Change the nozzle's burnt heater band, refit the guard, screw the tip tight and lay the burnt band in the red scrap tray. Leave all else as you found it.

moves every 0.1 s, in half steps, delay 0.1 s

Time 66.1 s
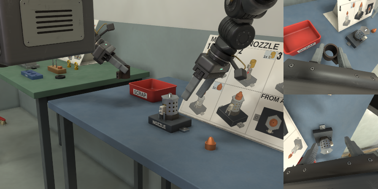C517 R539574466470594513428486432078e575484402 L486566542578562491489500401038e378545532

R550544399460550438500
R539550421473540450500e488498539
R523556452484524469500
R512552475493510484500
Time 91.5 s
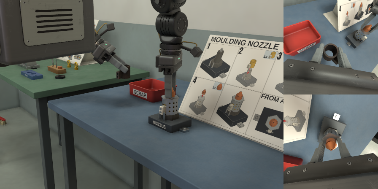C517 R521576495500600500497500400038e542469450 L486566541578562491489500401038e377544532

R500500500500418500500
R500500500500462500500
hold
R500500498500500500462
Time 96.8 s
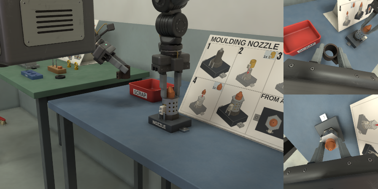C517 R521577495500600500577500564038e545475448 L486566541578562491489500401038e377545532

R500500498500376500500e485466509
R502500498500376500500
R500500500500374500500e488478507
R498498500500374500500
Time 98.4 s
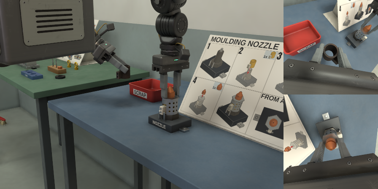C517 R521577495500600500429500429038e542469450 L486566542578562491489500401038e377544532

R498498498500484500500
hold
hold
R500500500500500500462
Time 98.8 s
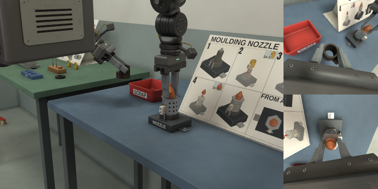C517 R521577495500600500439500421038e541468450 L486566541578562491489500401038e377544532

hold
R500500500
hold
hold
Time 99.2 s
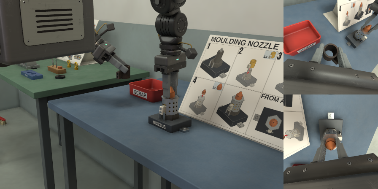C517 R521577495500600500439500421029e541468450 L486566541578562491489500401038e377544532

hold
R500500500500546500500
R500500500500592500500
R500500500500624500500
R500500500500628500500
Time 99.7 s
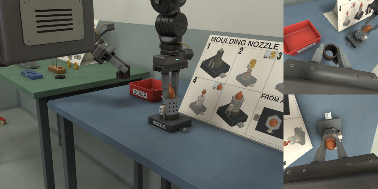C517 R521577495500600500410500457028e543472449 L486566542578562491489500401038e377544532

R500500500500626500500
R500500500500626500500
R500500500500626500500
R500500500500628500500
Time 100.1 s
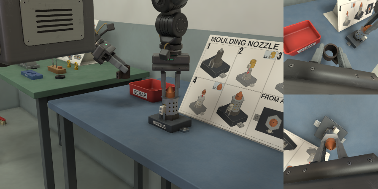C517 R521577495500600500404500527028e546478447 L486566542578562491489500401038e377544532

R500500500500626500500
R500500500500626500500e506524496
R500500500500626500500e502506500
R500500500500628500500e500502500 Le502502502
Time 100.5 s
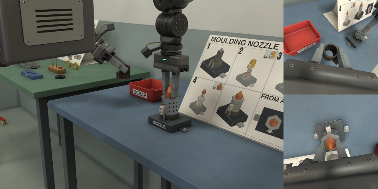C517 R521577495500600500455500589028e548483446 L486566542578562491489500401038e377544532

R500500500500626500500e500498500
R500500500500626500500e500502500 Le502500500
R500500500500626500500e500498504
R500500500500626500500e498496502 Le500502498
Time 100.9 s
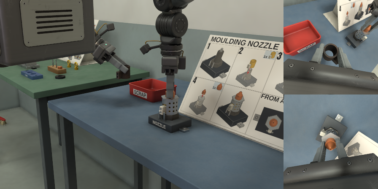C517 R521577495500600500535500594028e548483446 L486566542578562491489500401038e378545532

R500500500500626500500e500500502
R500500500500622500500e500498502
R500500500500598500500e498494500
R500500500500574500500
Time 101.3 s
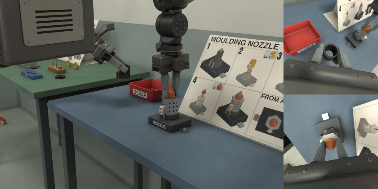C517 R521577495500600500592500540028e548482446 L486566541578562491489500401038e378545532

R500500500500556500500
R500500500500552500500
R500500500500550500500e498494502
R500500500500550500500
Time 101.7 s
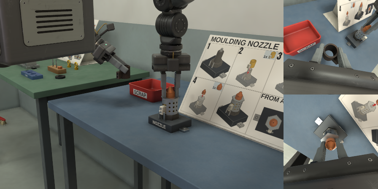C517 R521577495500600500600500499029e548483446 L486566541578562491489500401038e378545532

R500500500500494500500e500502502
Re502508498
hold
hold
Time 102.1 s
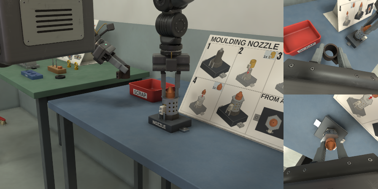C517 R521577495500600500600500501029e548483446 L486566542578562491489500401038e378544532

hold
R500500498500506500500
R500500498500516500500e500496502
R500500498500524500500e498486504
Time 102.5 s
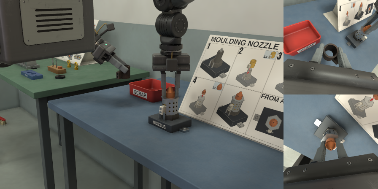C517 R521577495500600500600500498028e548483446 L486566542578562491489500401038e378545532

R500500498500524500500
R500500500500518500500
hold
hold
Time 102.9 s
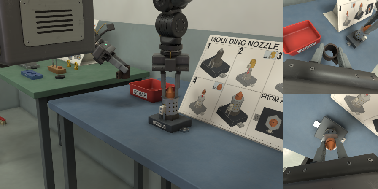C517 R521577495500600500599500488029e547482446 L486566542578562491489500401038e378545532

hold
R500500500500504500532
hold
hold
hold
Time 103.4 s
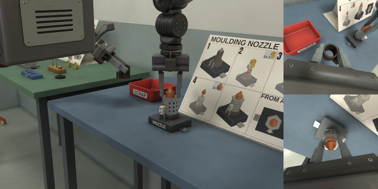C517 R521577495500600500599500487056e547482446 L486566542578562491489500401038e378545532

hold
hold
R500488498 L507500508500498500500
R500468498 L518500523500492502500
R504440494 L535498544500484504500
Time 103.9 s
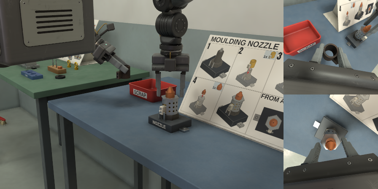C517 R521576495500600500599500486061e548480446 L487566542578562492489500401038e379545532

R509416485e511422483 L550498567500476504500
R519416477510500499500e533418458 L564498584498470506500
R524442470524500500500e560454430 L568500592498466506500
R530472462536500502500e584498400 L572498594501464508500
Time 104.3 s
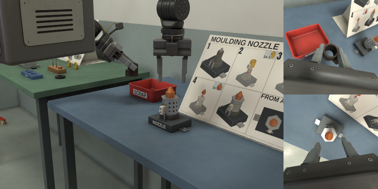C517 R523562492501600504599500487061e554468439 L497566555577564503505499400038e391542535

R537488454542500503500 L574500593501464508500
R543490447544500503500 L568508586500468506500
R542488443544500501500 L553524575500472504500
R540486443544500501500 L531538550502482504500
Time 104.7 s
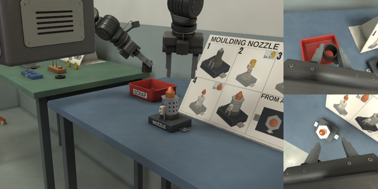C517 R531559482499594534599505487061e570472415 L511568574571568520528499404038e406537536

R538486443542500501500 L514542525502490502500
R540486441542500501500 L503536508
R542486441544500501500
R542484441544500501500
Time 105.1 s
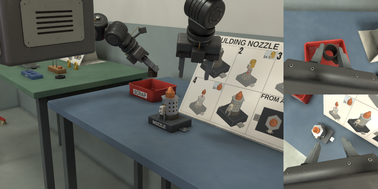C517 R538556473499583556599509489061e578482384 L513575577569569523532500405038e408538535

R540484443542500501500e492558314
R535486450536500502500e480544341
R528488462530500500500e476530379 L498500500
R519492477520500501500e481516425
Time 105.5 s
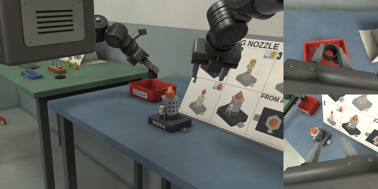C517 R545553462499567575599512491061e576491354 L513575577569568523532500405038e408538535

hold
hold
hold
hold
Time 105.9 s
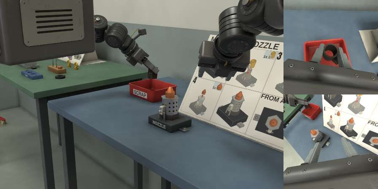C517 R547553460499562579599512492061e575492350 L513575577569568523532500405038e408538535

L500514498
L500530498
L500556498e501522482
L498568500e503526478
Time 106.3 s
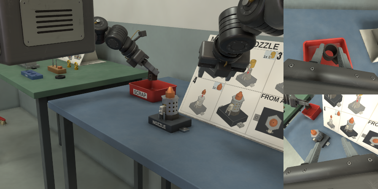C517 R547553460498562579599513492061e575492350 L513580577569568523532500405038e408539534

R500500500 L498566498
L498550500
L500532500
L500526498500500500522
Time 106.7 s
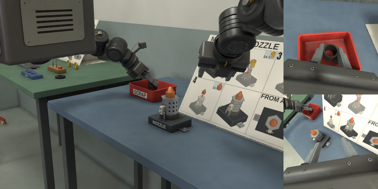C517 R547553460498562579599513492061e575492350 L513591577569568523532500405038e409543531

hold
hold
L498500500
L498500500
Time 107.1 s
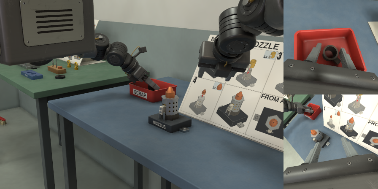C517 R547553460498562579599513492061e575492350 L513592577569568523532500405060e409543530

hold
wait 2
L498484500
L496464498
L490436497
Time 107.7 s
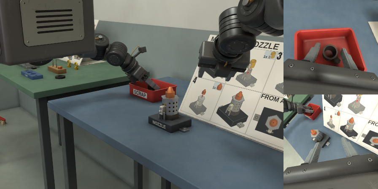C517 R547553460498562579599513492061e575492350 L513591577569568523532500405060e408542531

L484418493
L473406492
L465406488e471484520
L457410487e471484518
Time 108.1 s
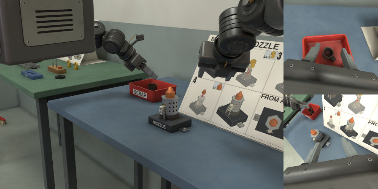C517 R547553460498562579599513492061e575492350 L509575575569568524532500405060e403540535

L457416487e473484518
L463434490
L475454492
L488476497
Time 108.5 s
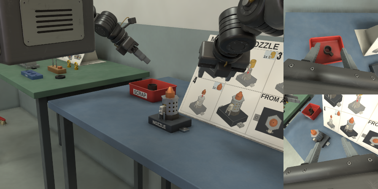C517 R547553460498562579599513492061e575492350 L502561573569568524532500405060e399537538

L496490498
hold
hold
hold
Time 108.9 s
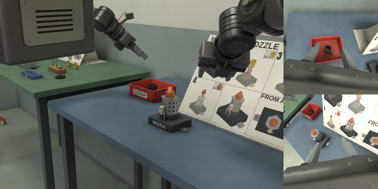C517 R547553460498562579599513492061e575492350 L501559573569568523532500405060e399536538

hold
hold
hold
hold
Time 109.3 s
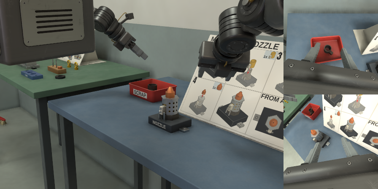C517 R547553460498562579599513492061e575492350 L501559573569568523532500405060e399536538

hold
hold
hold
hold
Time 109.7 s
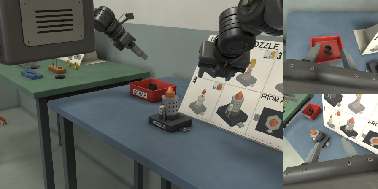C517 R547553460498562579599513492061e575492350 L501559573569568523532500405060e399536538

done
